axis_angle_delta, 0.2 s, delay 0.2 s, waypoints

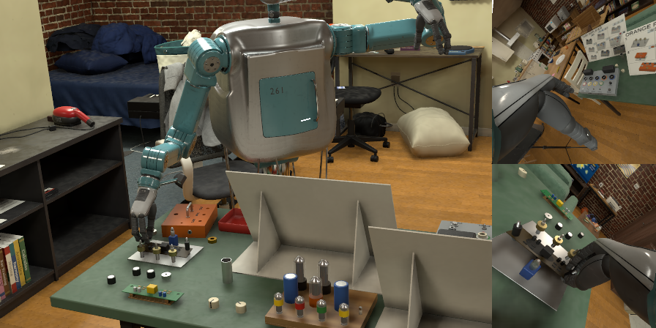R 274 -543 43, 0 0 -100, 66 -75 0, 9, tips 16 35 125, 24 60 126, 6 58 126. L 415 315 493, 0 0 -100, -100 0 0, 96, tips 15 12 123, 21 -106 124, 4 -106 125. Base. Camera 1996 -953 807, -88 37 -31, 41 91 -6

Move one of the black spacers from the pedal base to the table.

right position: 0.0 0.0 0.0; gripper: 0.2; thumb: 0.0 0.3 0.0; index: 0.0 -0.6 0.0; middle: 0.0 -0.1 0.0
base: 0.0 0.0 0.0
